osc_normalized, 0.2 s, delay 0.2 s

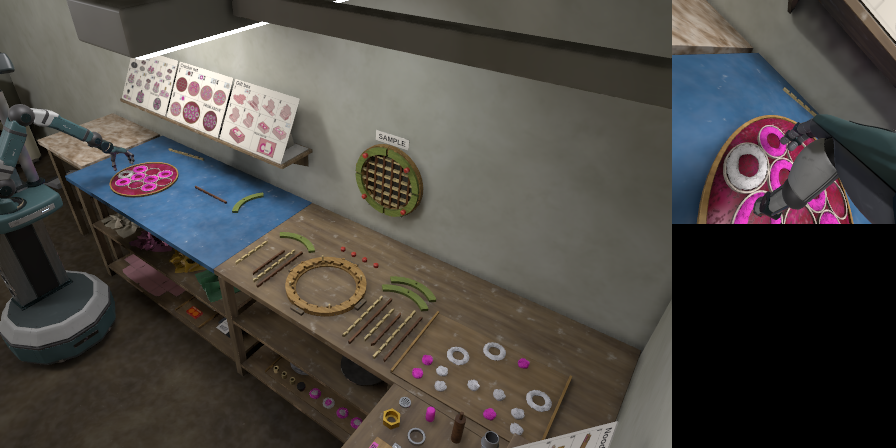R 47 588 83, 0 0 -100, 0 100 0, 81, tips 15 -1 124, 24 95 125, 7 94 125. Base. Camera 2433 -548 1393, -50 63 -59, 79 61 -1

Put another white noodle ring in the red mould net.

[0.255, -0.101, 0.021, -0.008, -0.007, -0.123, -0.67, 0.000, 0.000, 0.000, 0.000, 0.000, 0.000, 0.000, 0.000, 0.000, 0.000, 0.000, 0.000]
